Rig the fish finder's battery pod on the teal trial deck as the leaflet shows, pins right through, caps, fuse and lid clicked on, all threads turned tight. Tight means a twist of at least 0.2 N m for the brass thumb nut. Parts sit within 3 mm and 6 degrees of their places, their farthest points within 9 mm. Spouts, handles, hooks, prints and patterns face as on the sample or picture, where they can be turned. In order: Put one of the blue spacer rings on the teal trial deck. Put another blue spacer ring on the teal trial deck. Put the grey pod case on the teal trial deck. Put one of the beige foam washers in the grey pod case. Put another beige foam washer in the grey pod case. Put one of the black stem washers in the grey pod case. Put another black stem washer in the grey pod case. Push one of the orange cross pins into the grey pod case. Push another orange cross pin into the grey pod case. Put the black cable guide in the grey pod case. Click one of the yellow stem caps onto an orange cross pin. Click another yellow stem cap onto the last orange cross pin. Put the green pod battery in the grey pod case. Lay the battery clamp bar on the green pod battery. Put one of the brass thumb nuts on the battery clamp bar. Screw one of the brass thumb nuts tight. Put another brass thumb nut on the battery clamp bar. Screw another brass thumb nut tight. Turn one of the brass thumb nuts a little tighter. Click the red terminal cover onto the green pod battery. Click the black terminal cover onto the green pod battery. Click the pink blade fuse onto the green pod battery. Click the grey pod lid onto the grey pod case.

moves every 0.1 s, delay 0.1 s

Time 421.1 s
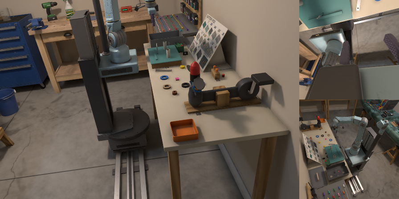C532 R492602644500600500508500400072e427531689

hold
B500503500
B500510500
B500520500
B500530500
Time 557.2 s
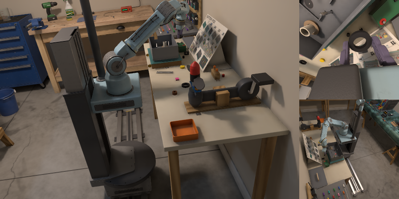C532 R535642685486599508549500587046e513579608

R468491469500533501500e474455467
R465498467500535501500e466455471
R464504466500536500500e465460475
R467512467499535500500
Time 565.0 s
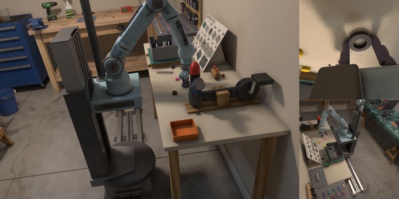C532 R536681576500600500457500410046e502556570

hold
hold
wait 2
R500490500
R500479501
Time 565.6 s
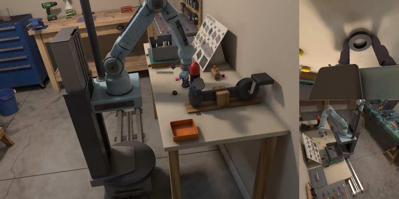C532 R536680576500600500457500410046e501556570

R498467507500501500500
R498459515500503500500
R496460526500506500500
R494466536500509500500
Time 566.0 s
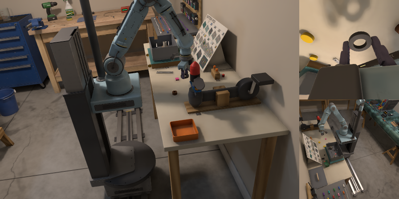C532 R536665581500600500454500411045e491548571

R492474543500512501500
R492479547500514500500
R492483549500514500500
R491485550500514500500
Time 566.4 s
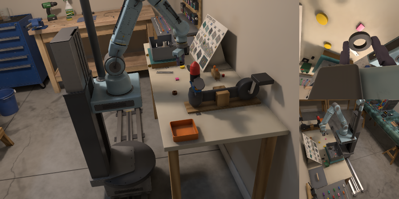C532 R532653603500600499436500423046e480542583

R492486550500514500500
R492487550500514500500
R492487550501515500500
R492487549501515500500
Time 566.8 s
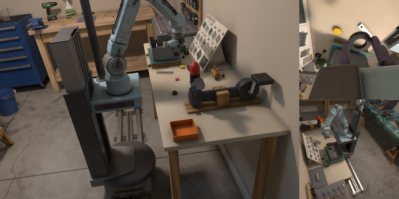C532 R529647623500600499422499437046e477542591

R492486550500514500500
R491486551500514500500
R492487549500514500500e499506520
R492486550501514500500
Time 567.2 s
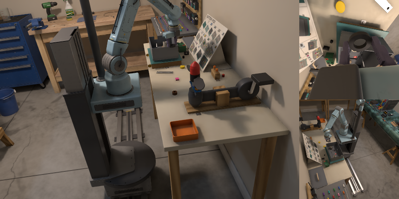C532 R526641645500600499410500456045e474544601

R492487551501514500500
R491487550500514500500
R492487550500515500500
R492486550500514500500
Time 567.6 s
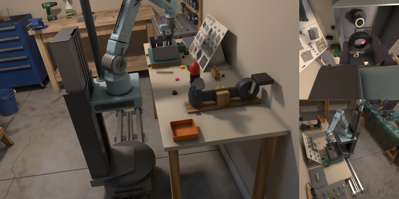C532 R523635667500600499403500477045e474548611

R491486549500514499500
R491488550501514499500
R491494550501513500500
R493503547500511500500
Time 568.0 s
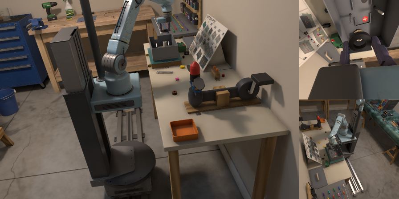C532 R519630690501600499400501498045e473555624

R495518537500507500500
R496531526500504500500
R498540512501502500500
R500544503
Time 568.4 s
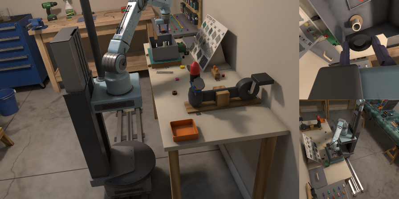C532 R517639704500600499400501509045e474566637

R500535499
R500525499500500500500
R500511500
hold
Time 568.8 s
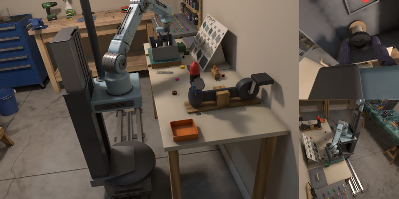C532 R517653704501600499400501509045e476571641

R500500500
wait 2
R500504500
R500508499
R500510499
R500511500
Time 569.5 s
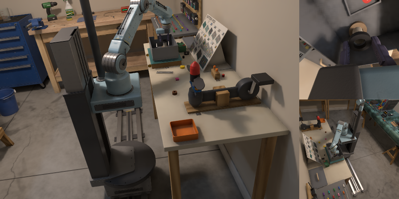C532 R517655704501600499400501509045e476571641

R500515500e505506501
R500517500
R500514500
R499510500
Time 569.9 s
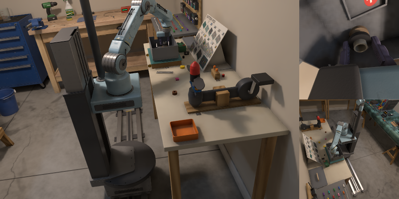C532 R517661704501600499400501509045e478574642

R500505500
hold
hold
hold
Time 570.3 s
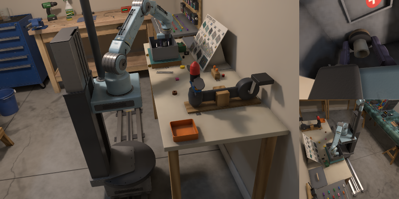C532 R517664704501600499400501509045e478575643

R500500500500500500510
R500500500500500500509
hold
hold
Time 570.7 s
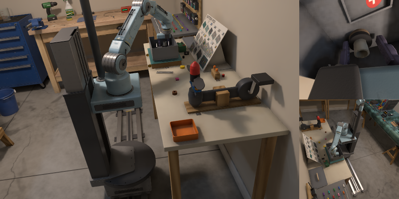C532 R517664704501600499400501509055e478575643

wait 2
R501500500
R502498500
R502490500
R501479500
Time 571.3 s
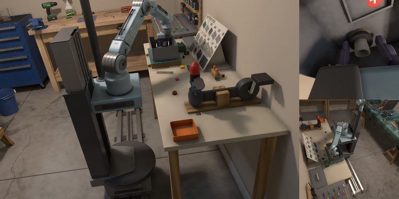C532 R518663704500600499400501509055e478575643

R500465500
R500456499500499500500
R502452495500495498500
R506455489499490497500
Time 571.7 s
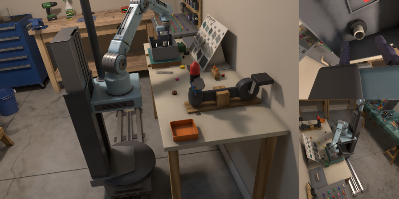C532 R518647704501600500400501507055e476570640

R512467479497481495500
R516481471496473492469
R517493469495469491500
R516500471493467491500
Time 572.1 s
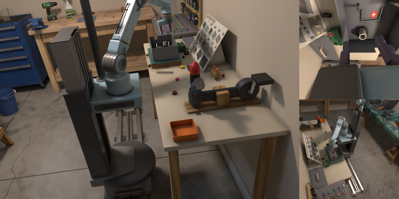C532 R523635694511599497404510475051e474561632

R516504472491467492500
R515504472490467492500
R515505473489468492500
R515505473488468492500e502491485
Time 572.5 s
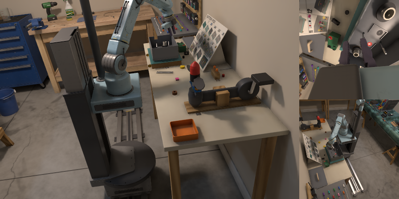C532 R530636681525596493430513430024e473555624

R515505472487468493500
R515505472485469493500
R515504474484470493500
R515505473483470494500
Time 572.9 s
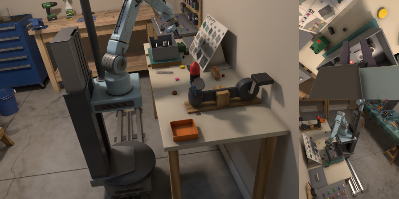C532 R536638669540591489473500404024e473551618

R515505472483471494500
R515504473481471494500
R514504473480472494500
R515504472479473495500
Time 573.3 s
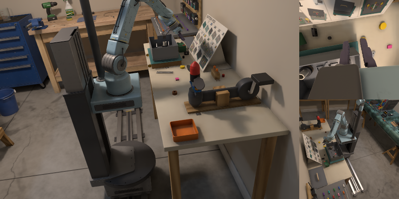C532 R543640657553584485517473405024e473549615

R515504472478474495500
R515504472477474495500
R514504473476475495500
R514504473475477495500
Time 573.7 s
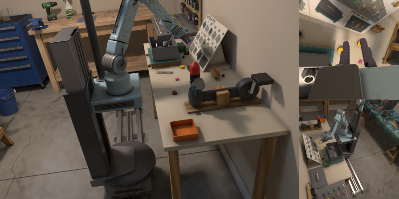C532 R549642644565574483548443434024e472548613

R514505473474478496500
R514504474473478496500
R515503473472479496500
R514504473472480496500
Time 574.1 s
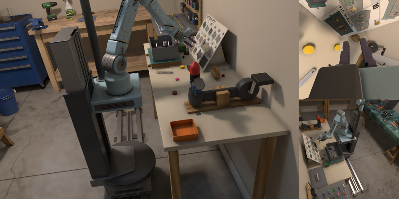C532 R555644632575562479560422481024e472549614

R514504473471481497500
R514504474470482497500
R515504473469483497500
R514505473469485497500
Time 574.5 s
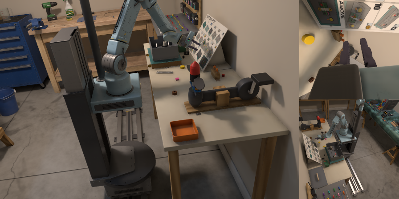C532 R561646620584549477555424535024e475552618

R514505473469486497500
R513507474468487497500
R513509474467488498500
R513512475466489498500e515530526
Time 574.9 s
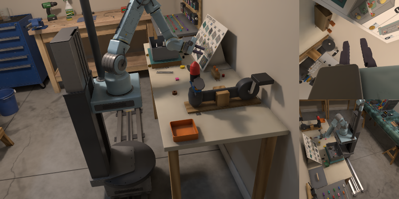C532 R568649606591533475539456581024e482561626

R513518475467491498500e518540531
R513525476469492498500e522549531
R510529482477495498500
R506529490486498499500
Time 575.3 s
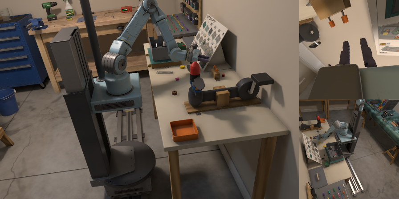C532 R573657597594520474528492596024e488575636

R508520495493499500500
R511511496
R507505497
R502501500
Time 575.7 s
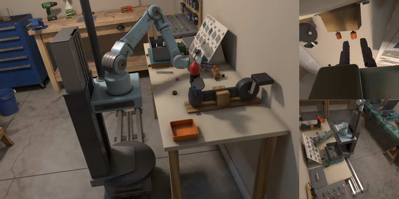C532 R576665594595518474527502596024e495588640

hold
hold
R506501500
R512502499
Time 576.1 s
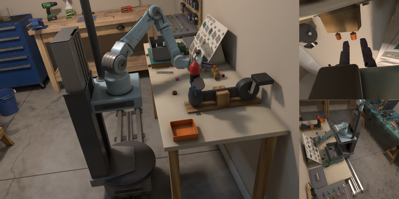C532 R577665594595518474527501596024e495588640

R513503498
R510502498
R506501499
hold
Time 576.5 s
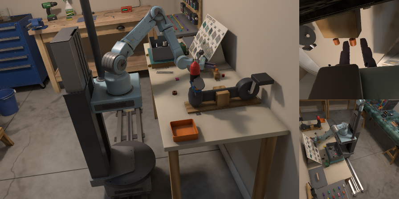C532 R582666594595518474527501596024e498590638

hold
R500500500501500499476
hold
R500500500500500500500
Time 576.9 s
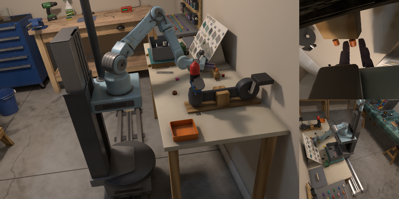C532 R582666594595517474527500596015e498590638

hold
hold
hold
hold
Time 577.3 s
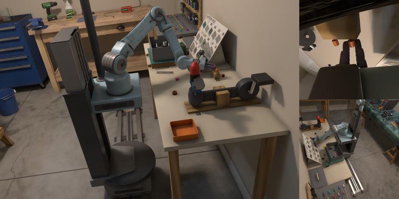C532 R582666594595517474526500596012e498590638

hold
R499490498
R499479498
R499471498
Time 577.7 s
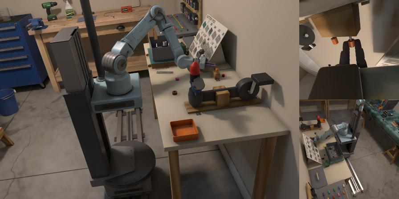C532 R582663594595518474526500596012e498589638

R499469500e485473493
R491467507505501501500e477466492
R481470515512503502500
R473478521521506503500
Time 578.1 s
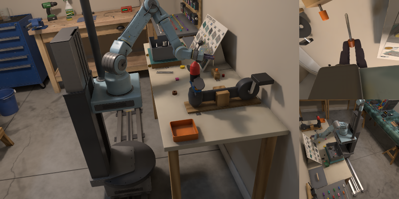C532 R579650596594520474528495596012e491576634

R468486525529509505500
R467491525532511506500
R468495525532512506500
R469498525532514505500
